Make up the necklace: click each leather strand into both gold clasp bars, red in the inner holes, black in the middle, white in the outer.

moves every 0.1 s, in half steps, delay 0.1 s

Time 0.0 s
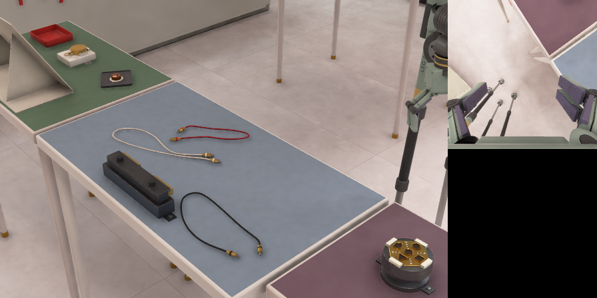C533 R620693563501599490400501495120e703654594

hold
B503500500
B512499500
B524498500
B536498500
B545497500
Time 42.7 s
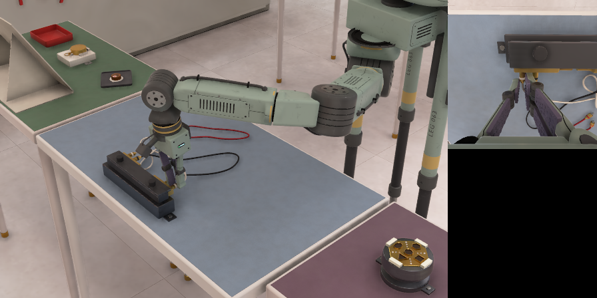C533 R468721554509599507435500576009e552669541

hold
R491500491497498504500
R495500495e506490499
R498500498
R500500498
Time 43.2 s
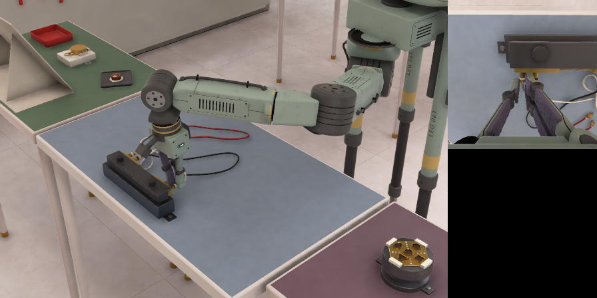C533 R468721554509599507435500576009e552668541

R500500498
hold
hold
R498500498500500500510
R496500497500500500506
hold
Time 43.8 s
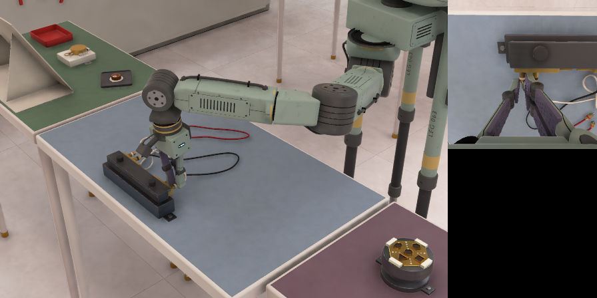C533 R468721554508599507435500576013e553668541

hold
hold
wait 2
R498496500
R500490500
R502480504498500502500
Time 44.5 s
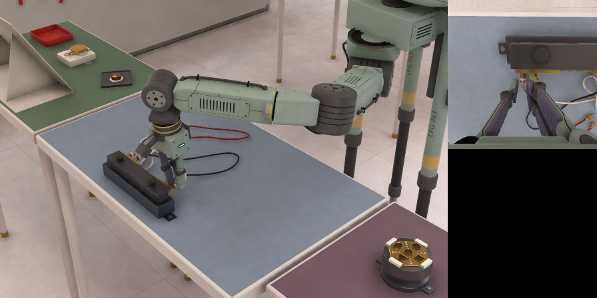C533 R468720554508599506435501576015e553668541

R505472507497500504500
R510474515492500515500
R512476529485504528504e559474485
R509484559477510541500e570474483
R506492594474518548517e563480486
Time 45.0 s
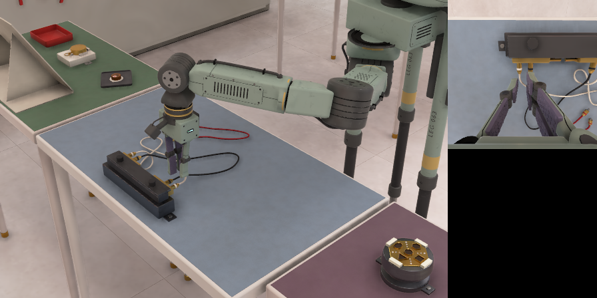C533 R470714559493600497437497577018e560664539

R501498621481526541500e526486497
R495502638489532528523e485490508
R490506646497534510500e448494519
R488512645502532498512e421496530
R485516637504530481500e397500545
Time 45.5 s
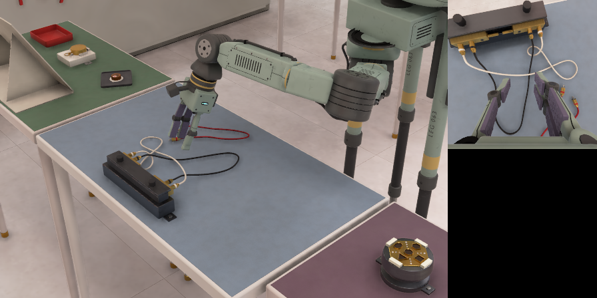C533 R469714594465593492461493592047e562659540

R485518623506528467500e384506559
R486520598505522459500e391510564
R490520564503514459500e413512559
R494514533502508469500
R498506512502504482500
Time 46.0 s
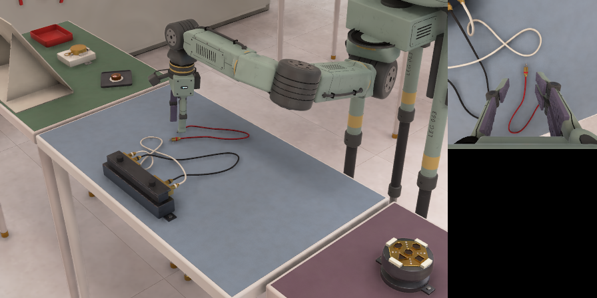C533 R466719620494600499478499598050e535661555

R500502500
hold
hold
hold
R500510500500500500478
R498520502500500500476
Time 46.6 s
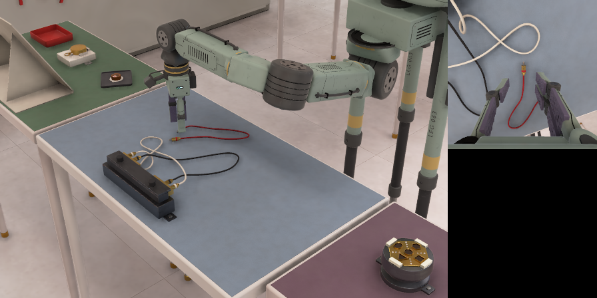C533 R466720620500600500479500598050e531662558

R496528502
R498532502
R500532502e498510498
R500530500e498510498
R498522500e500506498
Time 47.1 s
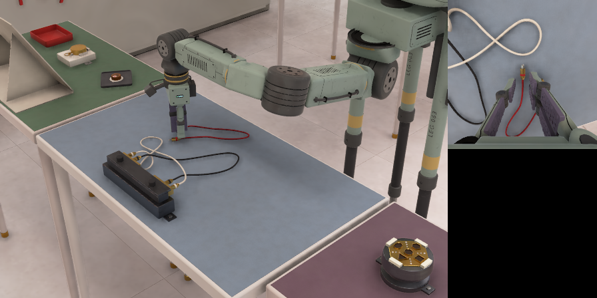C533 R466727621500600500479500598026e530665557

R500516500500500500474
R500508500
R500506500
hold
hold
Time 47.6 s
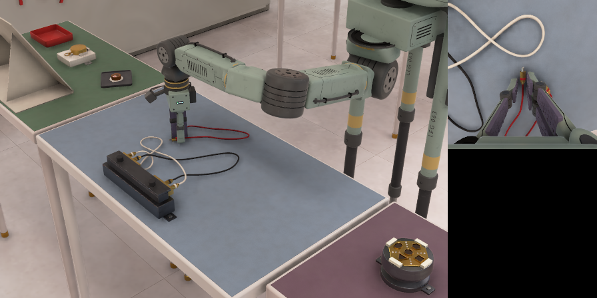C533 R465731621500600500479500598012e529667557

hold
R500494500
R500488500
R502474500500500504500
R503460494501498512500
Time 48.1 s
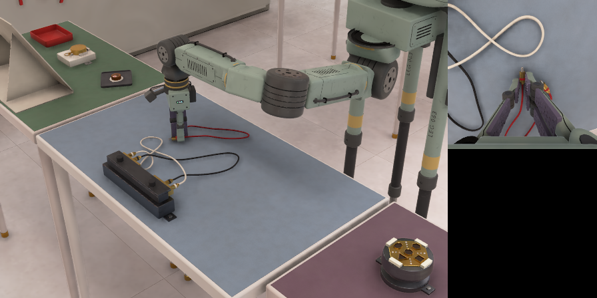C533 R465729621499600500480500598009e530666557

R506450471501492524500
R509450444500484534500e580468450
R511454408498474532500e600470443
R513464381499466522500e602482447
R512480370501462508500e587496457
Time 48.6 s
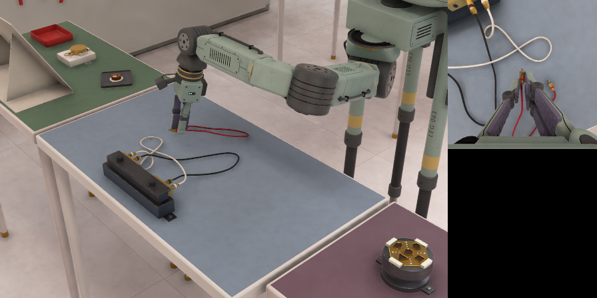C533 R467718609477597498469495595009e546660547

R508492370502464498500e565504470
R502504373506466483500e532508484
R498510385508470471500e498508498
R490516417510480467500e469512508
R486520449509490473500e455514514
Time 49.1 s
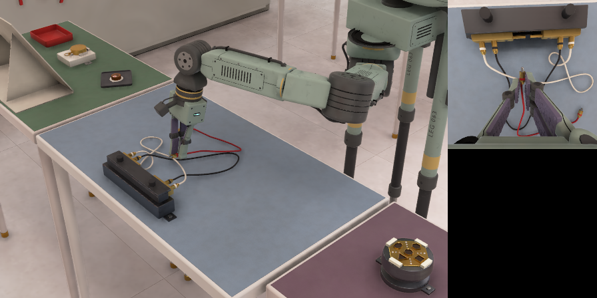C533 R469716575486599496440495580009e560661540

R485522474506496483500
R486520486
R489512493
R494506497
hold
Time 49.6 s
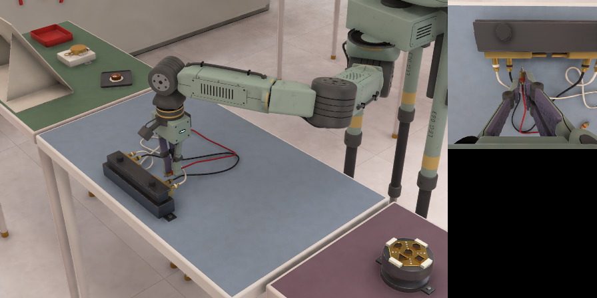C533 R465721567500600500435500576009e552665542

hold
R500500500
hold
R498500498
R496500497500500498500
R493500493
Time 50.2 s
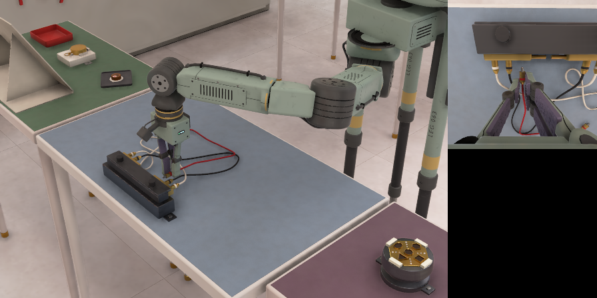C533 R464721566500600500436500576009e552665542

R489500491
R487500490
R486500488
R486500488
R486500488
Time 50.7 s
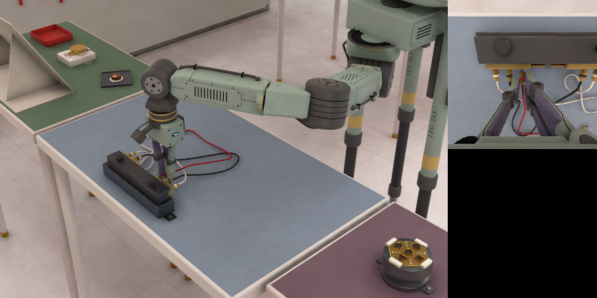C533 R461721564501600501436500577009e549666543

R486502486
R489502489
hold
R493502493
R498502496e508490499
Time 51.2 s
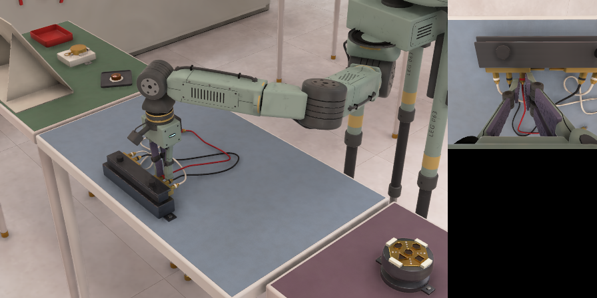C533 R461721563502600501436500577009e548667544

R500500498
R502500500
R502500502
hold
R502500500
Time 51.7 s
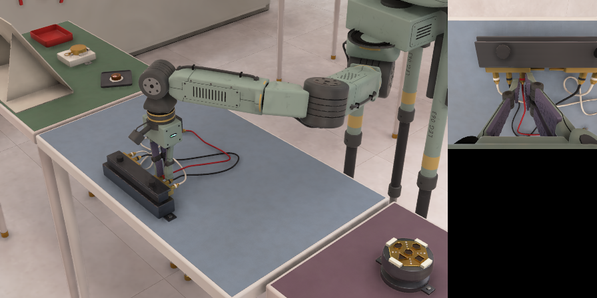C533 R461721563500600500436500577009e549665543

hold
R502500500500500500510
R502500500500500500506
R500500498
hold
hold
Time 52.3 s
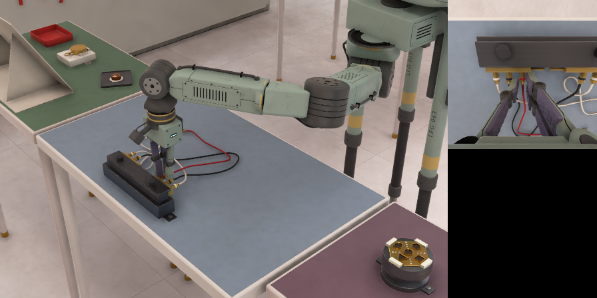C533 R461721563500600500436500577015e549665543

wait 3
R500496500
R500490500
R502480502
R507474507498500502500
R512472515495500511500
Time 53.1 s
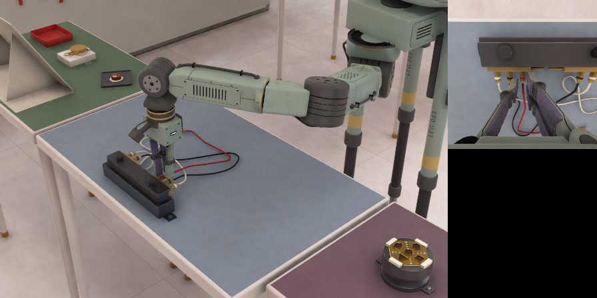C533 R461718563500600500436500576015e550664543

R513474523491504521503
R515482542484512534503e560474482
R519492570481520545511
R518498597483528542500
R516500613484534534517e518492498
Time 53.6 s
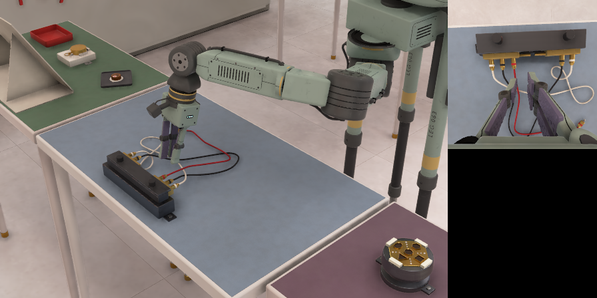C533 R465714573475596490443494582022e561659540

R513502623488538520500e487490508
R512502626495540507517e460492517
R510506628497542494500e430520521
R509510624498540482504e411530529
R506516614498536468500
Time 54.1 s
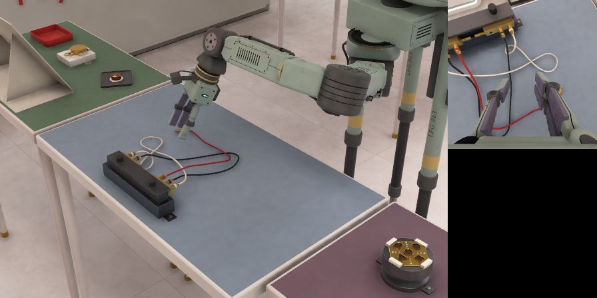C533 R468714606457590494476495597048e555659542

R502518598499532456500
R501520572500524452500
R500518546499516456500
R499512522498508470500
R499508508500502484500
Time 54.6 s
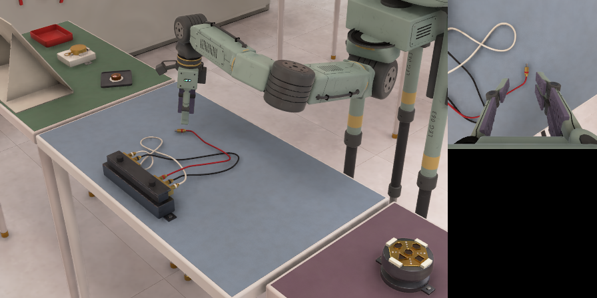C533 R469719630495600500503500600050e528663560

R500504500499500494500
hold
hold
hold
R498510500500500500478
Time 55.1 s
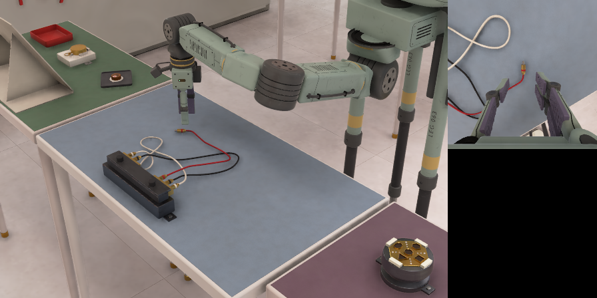C533 R469720631500600500503500600050e527664561

R498520500500500500476e500504498
R498528502e498510498
R498530502e498512498
R498532502e498512498
R500530502
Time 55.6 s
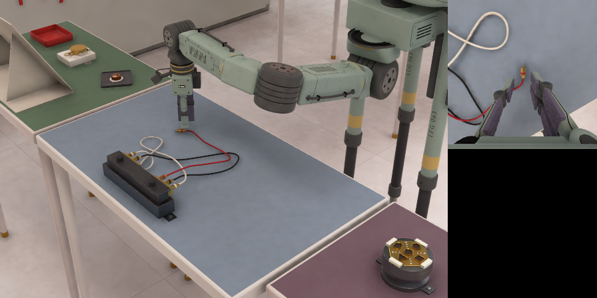C533 R469725631500600500503500600027e526666561

R502522500
R500514500500500500474
R498508500
R500506500
R500504500
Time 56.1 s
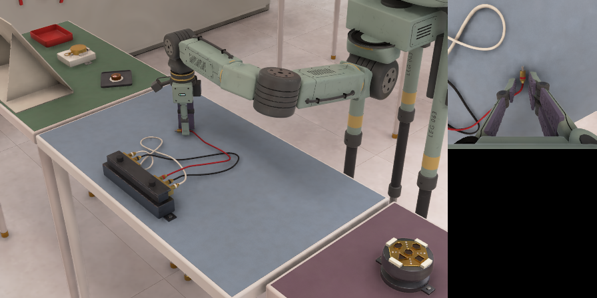C533 R469731631500600500503500600017e525668561

hold
hold
hold
hold
R500496500
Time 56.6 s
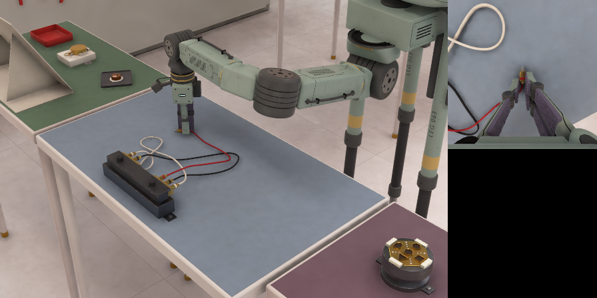C533 R469731631500600500503500600010e525668561

R500488500500500502500
R500472498501500506500
R499460494501498512500
R497452474503488524500e543468471
R490450451504476534500
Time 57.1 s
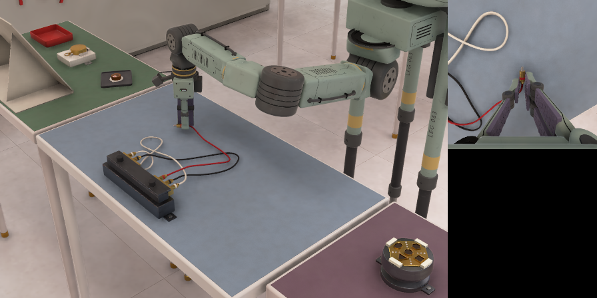C533 R469726630495600500502500600009e527666559

R482456422506462532500
R473466399507452521500
R466480385507446509500e554492467
R463492384506446499500e532494482
R462502390508450483500e502504498
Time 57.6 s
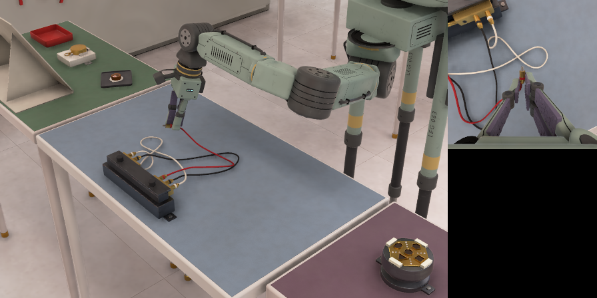C533 R463715608473596498467492594009e545661547

R462510402508456471500e473510513
R465516428508470469500e455514524
R472520455506484471500e449516528
R481522476502494484500
R484520486499498494500
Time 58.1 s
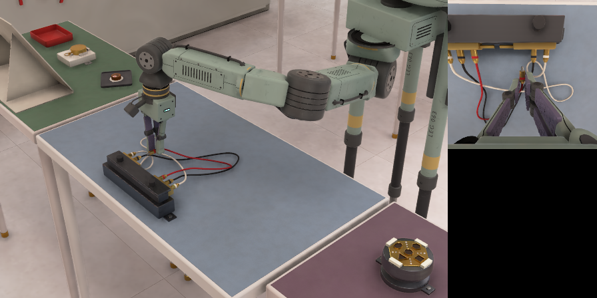C533 R453719585499600501435499576009e537665551

R491512493
R496506497
R498504500
hold
hold
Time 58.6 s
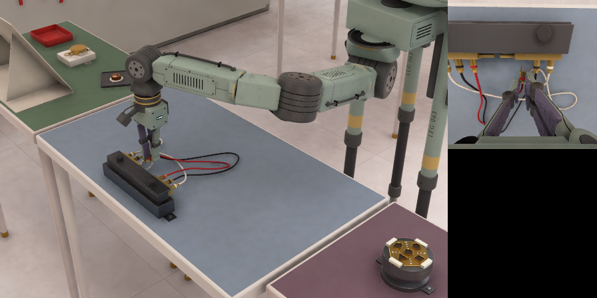C533 R451721583500600500435500576009e536666552

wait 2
R496498497
R491498493500502500500
R489500491
R489500489
R486500488
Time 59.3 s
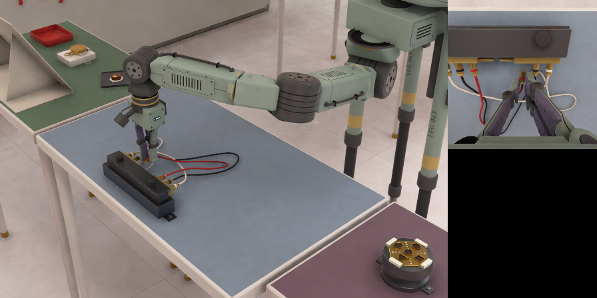C533 R449721582500600500436500577009e534667553

R484500486
R484500486
R484500486
R486500488
hold
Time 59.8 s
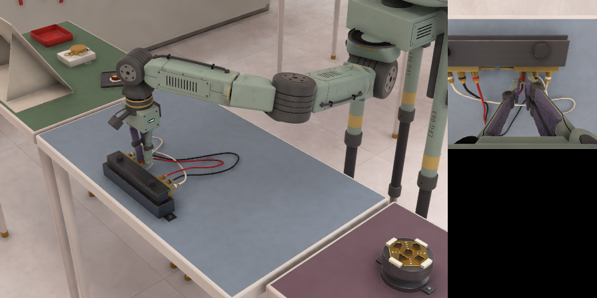C533 R447721580501600501436500577009e532668554

R493500493
R498500496e506490497
R500500500
R502500500
R502500500
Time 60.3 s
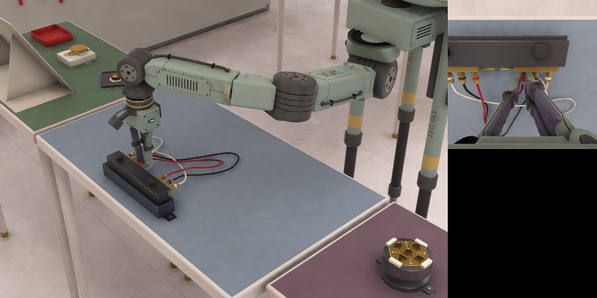C533 R447721580500600500436500577009e533667553

hold
hold
R500500500500498500510
R498500498500498498506
hold
hold
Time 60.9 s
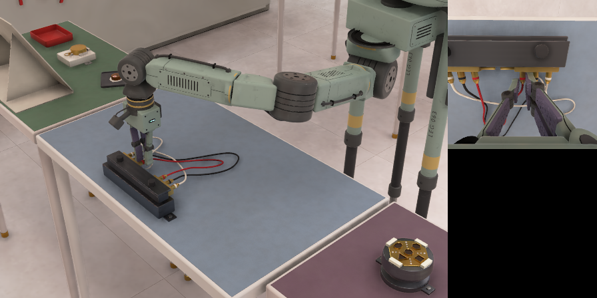C533 R447721580500600500435500576014e533667553

hold
hold
hold
R500496502
R500492502
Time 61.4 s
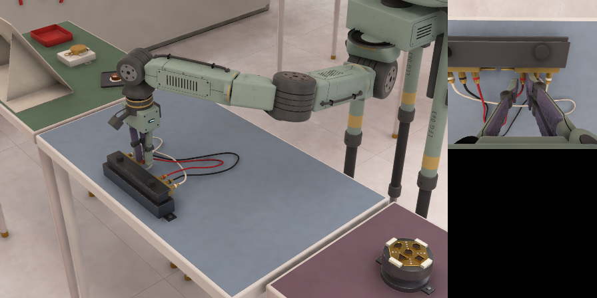C533 R447721580500600500435500576015e533667554

R500478502500502502500
R502462504
R513450508499500506500e520468496
R524444517496500515511
R533438524493500523500
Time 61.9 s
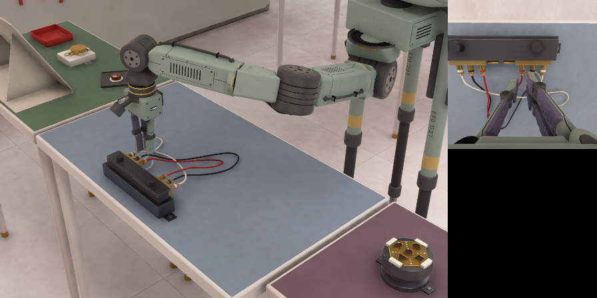C533 R449712581496600499436498577016e535663554

R538440530491500527528e561472470
R542444533492500531500e559488469
R543448535492500533529e552504467
R538460532494500529500e543506474
R531474524493500525500
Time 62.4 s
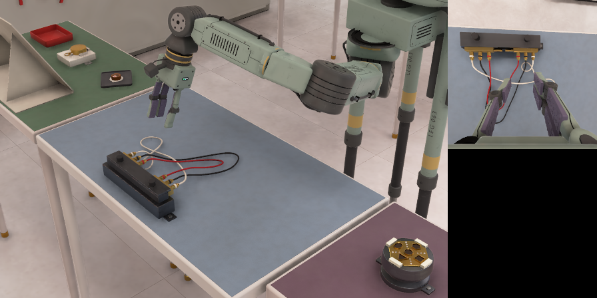C533 R461696591466593490438485577052e553658544

R520488516496500517500
R511496509499500508500
hold
R500500500500500500500
hold
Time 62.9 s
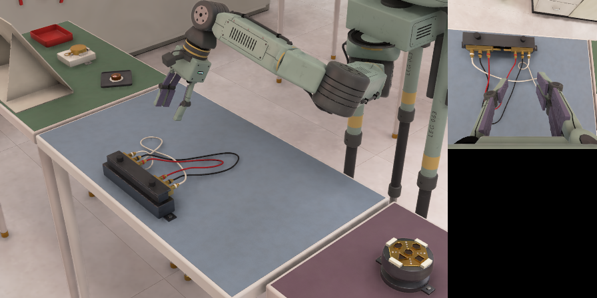C533 R464694593458590488440482578055e557657542

hold
hold
hold
hold
hold
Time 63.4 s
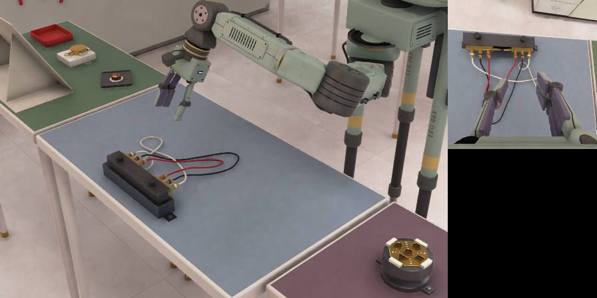C533 R464694593458590488440482578055e557657543

hold
hold
hold
hold
hold
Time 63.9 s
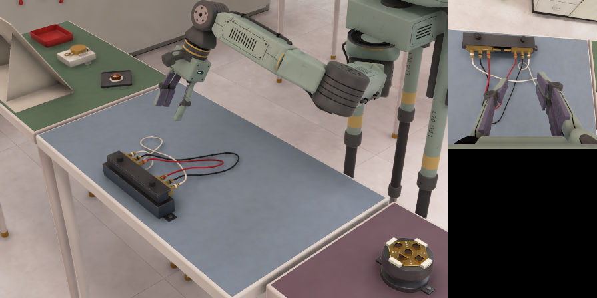C533 R464694593458590488440482578055e557657543

done
